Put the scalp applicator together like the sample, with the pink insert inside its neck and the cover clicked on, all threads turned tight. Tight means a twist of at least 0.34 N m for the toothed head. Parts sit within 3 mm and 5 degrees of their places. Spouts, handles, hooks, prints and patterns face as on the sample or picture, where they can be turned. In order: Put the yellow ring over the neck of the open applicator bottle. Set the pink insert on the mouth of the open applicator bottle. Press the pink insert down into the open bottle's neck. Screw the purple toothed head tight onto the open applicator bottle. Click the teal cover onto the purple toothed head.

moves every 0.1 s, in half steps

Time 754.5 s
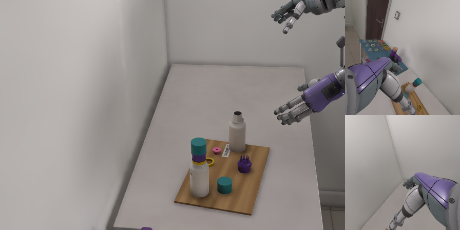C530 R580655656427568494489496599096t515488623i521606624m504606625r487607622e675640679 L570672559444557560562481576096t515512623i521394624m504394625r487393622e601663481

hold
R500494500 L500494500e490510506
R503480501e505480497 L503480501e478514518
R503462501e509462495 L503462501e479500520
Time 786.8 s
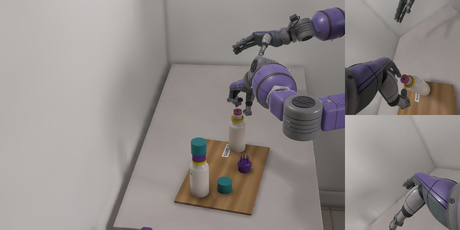C530 R560699700430536438434500575096t515488623i521606624m504606625r487607622e683682730 L546721631484599494540500408023t517480607i516427608m506456574r490460566e573673537

L500520498
L500522500
L500522500
L500522500
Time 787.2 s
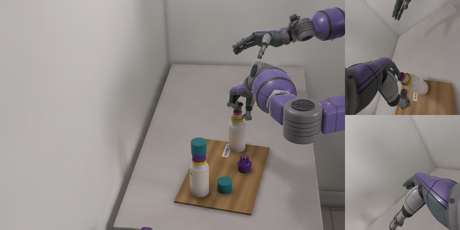C530 R560699700430536438434500575096t515488623i521606624m504606625r487607622e683682730 L546726631484599494540500408023t517480607i517427607m506456574r490460566e573675537

L500522500
L502522500
L502524498i500499503
L502522498496500499500i499498504
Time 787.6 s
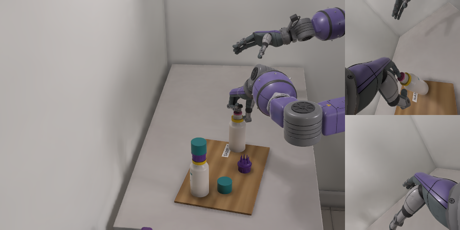C530 R560698700430536438434500575096t515488623i521606624m504606625r487607622e683682730 L546727631483598495540502408022t517480607i517428605m506456574r490460566e574676537

hold
Li499497505
hold
L502516498i499496506
L502506498
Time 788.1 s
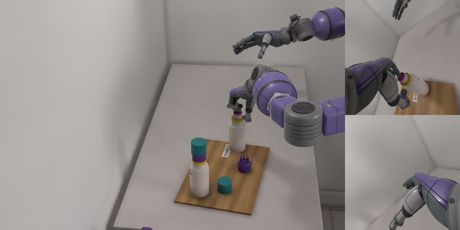C530 R560699700430536438434500575096t515488623i521606624m504606625r487607622e683682730 L546727631483598495540503408022t517480607i517429606m506456574r490460566e574676537

L502490498i499495506e498482502
L502468498
L500454500
L500458502i500502498
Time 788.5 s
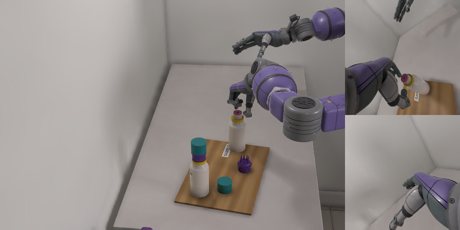C530 R560699701430536438434500575096t515488623i521606624m504606625r487607622e683682730 L546721631484598493540500408025t517480607i516424612m506456574r490460566e573672537

L500474500i501503496
hold
Li500501498
L500500500
hold
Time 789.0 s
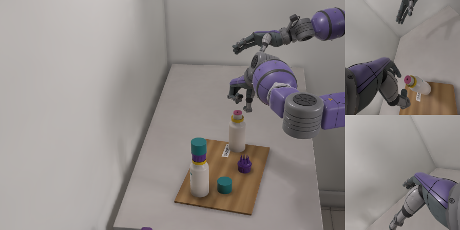C530 R560699700430536438434500575096t515488623i521606624m504606625r487607622e683682730 L546718631484598493540500408023t517480607i516427608m506456574r490460566e573671537

Lt500500501i500499502m500500501
Lt501505508i500492510m499499512
Lt501515515i501480516m498486535
Lt500526515i505473513m499463546
Lt499526508i507478506m501443537
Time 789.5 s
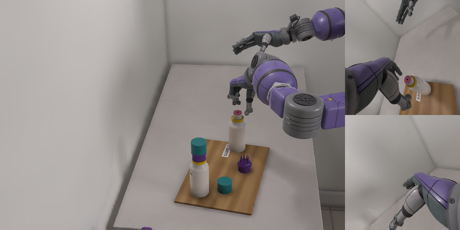C530 R560699700430536438434500575096t515488623i521606624m504606625r487607622e683682730 L546718631484598493540500408054t518494622i517406624m505444609r490460566e573670537

Lt499517502i506491502m502457518
Lt498507500i503496500m501474503
Lt498503499m500488499
hold
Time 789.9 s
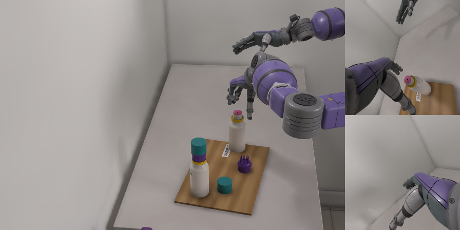C530 R560699700430536438434500575096t515488623i521606624m504606625r487607622e683682730 L546718631484598493540500408096t516511623i523396625m506399626r490460566e573670537

Lt500501500
R498506490t500505501i500495501m500495500r500495500 L500500498502496500500t500492502i500507501m500507500
R496518472498498500500 L499500494502488498500t500486502i500513501m500512500
R492536451496494503500t500504501i500495501m500495500r500495500 L500500492503478495500t500486501i500514501m500512500
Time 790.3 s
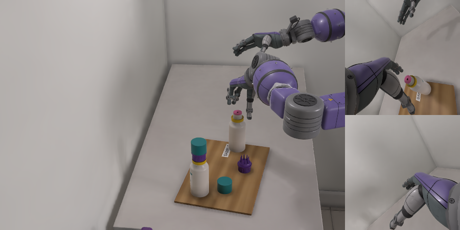C530 R560700698431536437433500574095t515492624i521601625m504603625r488603622e682683730 L546718630485599493543500410090t515506624i523402626m506401625r490460566e573671537

R487552429497492505500t500504500i500496500m500495500r500495500 L500500492505470495500i500511500m500512500
R486564413497492505500t500505501i500498500m500499500 L498500490507464494500i500504500m500510500
R486564413496494503500t500509502i500496501m500499501 L498500490507462494500i500503500m500505500
R486564411495492503500t500502500i500499500m500499500 L500500490507462493500t500499498i500503500m500504500e500494500
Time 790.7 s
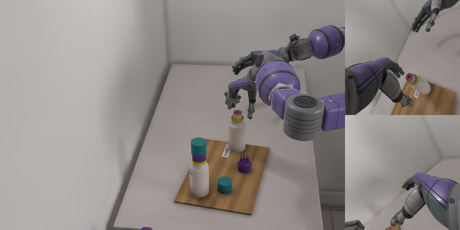C530 R557712682433532433429500571086t515498625i521598626m504600625r488598622e675697727 L546718628490599495564502423068t515496625i523412626m506413625r490460566e574671536

R486564411495492505500t500505501i500496501m500497500 L500500488507462493500t500503500i500501500
R486564413497492505500t500508501i500495501m500496500e465578460 L499502486505462493500t500496501i500503500m500505500r500500499
R486564413496492503500t500497499i500501499m500499500 L501508484505462493500t500496500i500501500m501500500r499500500
R484566411496490503500i500503499 L500514480505464495500t500498500m500499500r499500500
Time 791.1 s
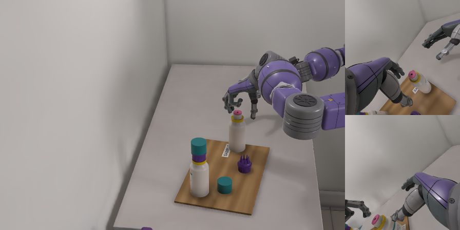C530 R554725663436528428425500566076t515504626i521593626m504596626r488598622e667714719 L546718625497600497583501444063t515494625i523415626m506417625r490460566e573671537

R486568411495490503500 L500522471505466495500t500499499m500498500r500500501
R488556423497494505500 L502540459505476495500t500501500m500501500
R493540444498496502500e485542458 L504562442502488498500t500496500i500502500m500503500r501500499
R495522468 L504578430t500501500i500499500m501500500r500500499
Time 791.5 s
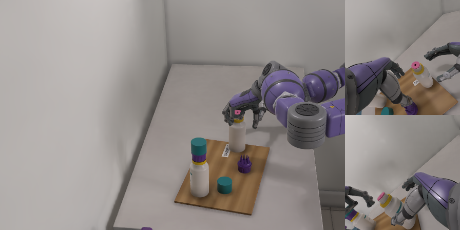C530 R552737647440525424422500562085t515497624i521597625m504597625r488598622e663728707 L547726617500600500591500459062t515493625i523415626m506416625r490460566e576676531

R497510486498498500500 L503586428500500500500t500496500i500501500m500501500
L503576446t500500499i501500500m500498500r500500501e527530454
L502556469t500499500e516516476
L502532489
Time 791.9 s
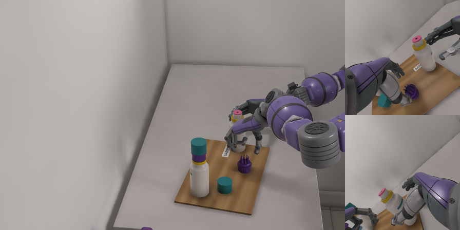C530 R552738645440524424421500562085t515497624i521597625m504597625r488598622e663729706 L547742606500600500591500459060t515491624i524415626m506416625r490460566e581682521

L500514498
L500504500
hold
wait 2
L500508500
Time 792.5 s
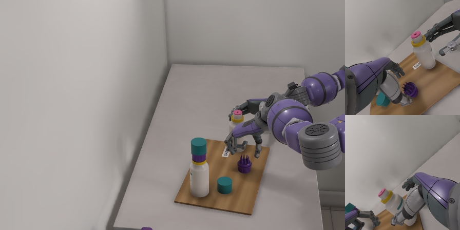C530 R552738645440524424421500562085t515497624i521597625m504597625r488598622e663728706 L547744605500600500591500459061t515491625i524415626m506415625r490460566e581683521

L500518500
L500532500
L498540498
L498542498
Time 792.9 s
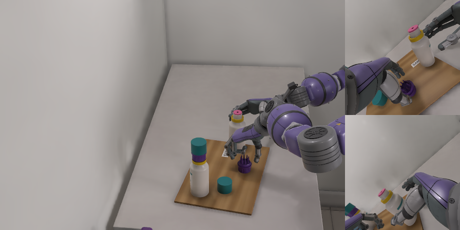C530 R552738645440524424421500562085t515497624i521597625m504597625r488598622e663728706 L547748605500600500591500459061t515491625i524415626m506415625r490460566e581686521

L500538500
L502530500
L500520500
L500512500
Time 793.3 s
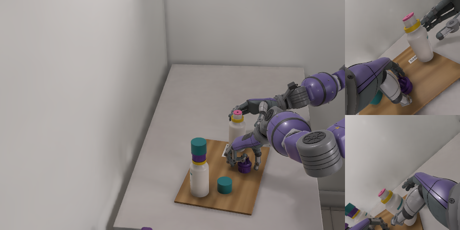C530 R552738645440524424421500562085t515497624i521597625m504597625r488598622e663728706 L547756605500600500591500459061t515491625i524415626m506415625r490460566e582689522

hold
hold
hold
Lt500496500i500505500m500506500
Lt500490500i500511500m500511500
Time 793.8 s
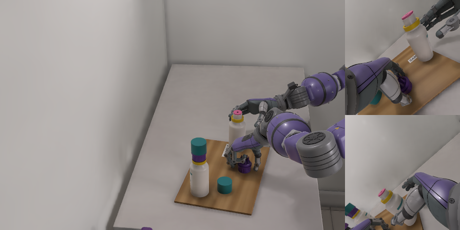C530 R552738645440524424421500562085t515497624i521597625m504597625r488598622e663728706 L547757605500600500591500459056t515489625i524418626m506418625r490460566e582690522

Lt500489500i500512500m500512500
Lt500490500i500512500m500512500
Lt500490500i499507500
Lt500494500i499507500m500506500
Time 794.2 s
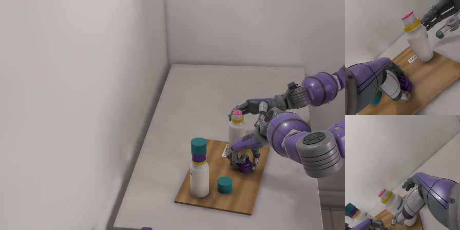C530 R552738645440524424421500562085t515497624i521597625m504597625r488598622e663728706 L547757605500600500591500459035t515480625i524429626m506430626r490460566e582690522

Lt500497499i499503499m500502499r500500499
Lt501490497i499506498m500505497r500500497
Lt501483495i499508497m500507496
Lt501482496i499508498m500507497r500500497
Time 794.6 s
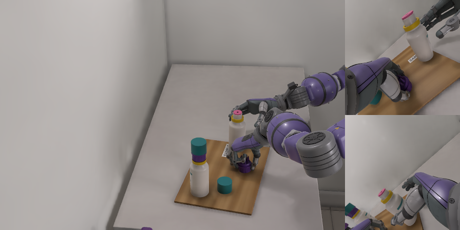C530 R552738645440524424421500562085t515497624i521597625m504597625r488598622e663728706 L547757605500600500591500459033t515479624i524431625m506430625r490460564e582690522

L500488502500498500500i499510498m500508498r500500497
L501468504500494500500r500500497e493482506
L499452506500484500500r500500497
L500450510500474500500r500500497
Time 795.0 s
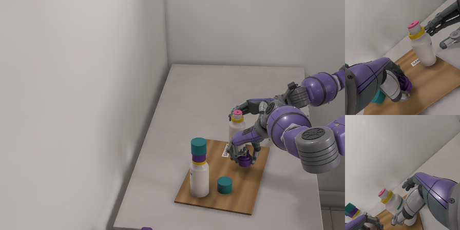C530 R552738645440524424421500562085t515497624i521597625m504597625r488598622e663729706 L547750606500600500594500467033t515479624i524431625m507431625r490459560e581687523

L499452515500466500500
L497456517500464500500r500499497
L498456519500462500500
L500458518500462500500e478484550
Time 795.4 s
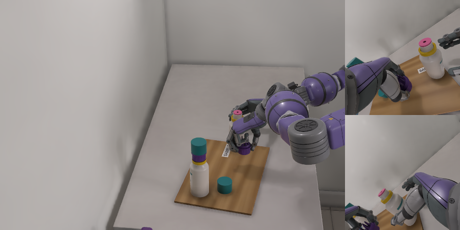C530 R552738645440524424421500562085t515497624i521597625m504597625r488598622e663729706 L547740610500600501600500493033t515479624i524431625m507431625r490459557e577685530

L498456521498462500500r500499499
L498456519498462498500
L498458519500464498500
L498458519500464500500
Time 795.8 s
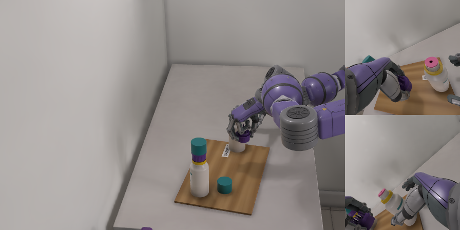C530 R552738645440524424421500562085t515497624i521597625m504597625r488598622e663729706 L547732613500600500599500517033t515479624i524431625m507431625r490458556e573682541

L498458521500462500500e487478554
L498460521500462500500e489466553
L498464521498462500500e491458553
L500466520498462500500e493458557
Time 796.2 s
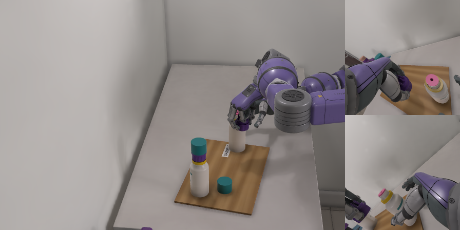C530 R552738645440524424421500562085t515497624i521597625m504597625r488598622e663728706 L546724617500600500590500543033t515479624i524431625m507431625r490458556e570676552

L500470520500462500500e496460552
L498472521500462500500e499462555
L495474527500462500500e502466561
L496470538500462500500e508460566
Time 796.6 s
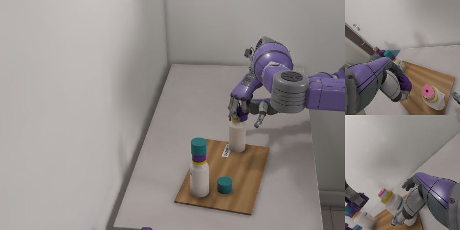C530 R552738645440524424421500562085t515497624i521597625m504597625r488598622e663729706 L546718622500600500574500567033t515479624i524431625m507431625r490458556e570668564

L497476544500464500500e512462575
L497486546500464500500e516468576
L497496544500464500500e519478572
L496498540500462500500t503483497r499499500e521488571
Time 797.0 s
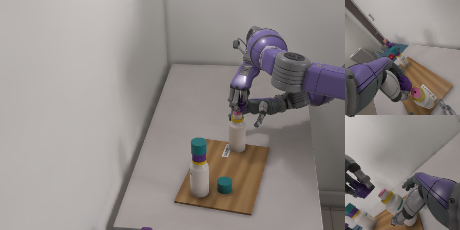C530 R552738645440524424421500562085t515497624i521597625m504597625r488598622e663729706 L545714632500600500551500586033t515479624i524431625m507431625r490458556e573661580

L498506531500466500500e518500559
L499512523500476500500e515502544
L499512515500486500500
hold
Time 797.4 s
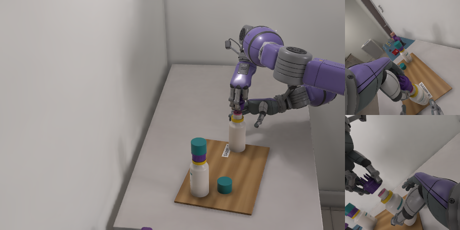C530 R552738645440524424421500562085t515497624i521597625m504597625r488598622e663729706 L545716637500600500537500593033t516479624i524431626m507431625r489457556e577661590

L500502502
hold
Lt500484496m499508497
hold
hold
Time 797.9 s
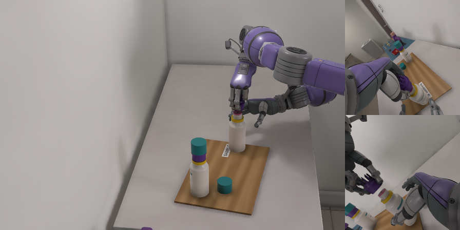C530 R552738645440524424421500562085t515497624i521597625m504597625r488598622e663728706 L545716637500600500537500593033t516479624i524431626m506431625r489457556e577662590

R493504493t500505500i500495500m500495500r500495500 L498506498t501481495i499511497m500509497
R487508486 L498514498e500498502
R478512474t500505500r500495500 L498520498500498500500e502496502
R473514467t500505500i500495500m500495500r500495500 L500522500e503496504
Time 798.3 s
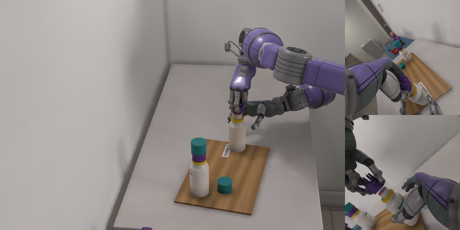C530 R549740642440524424421500562076t515502624i521592625m504593625r488593622e660730703 L544719636500600500537500593032t515478624i525431625m506431625r489457556e577662590

R470516463t500505500i500495500m500495500r500495500 L500524500e502502500
R470518463t500505500i500495500m500495500r500495500 L500522500e501504504
R472514465t500505500i500495500m500495500r500495500 L500516500e502498502
R475516466t500505500i500495500m500495500r500495500 L500514500e502498500
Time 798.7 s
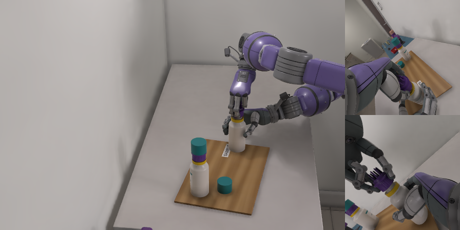C530 R543743636440524423421500562066t515507624i521587625m504587626r488588622e654734696 L544723636500600500536500593032t515478624i525431625m506431625r489457556e577662591

R480512472t500504500i500495500m500495500r500495500 Le502496500
R486510480t500504500i500495500m500495500r500495500
R490504490t500504500i500495500m500495500r500495500
Rt500504500i500495500m500495500r500495500
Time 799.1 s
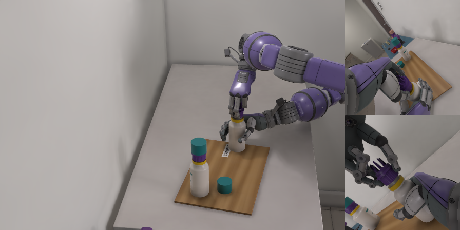C530 R539745630440524424421500562053t515512624i521580625m504580626r488581622e651736691 L544724636500600500536500593032t515479624i525432625m506431625r489457556e577661591

Rt500504500i500495500m500495500r500495500
Rt500504500i500495500m500495500r500495500
Rt500504500i500495500m500495500r500495500
Rt500504500i500495500m500495500r500495500
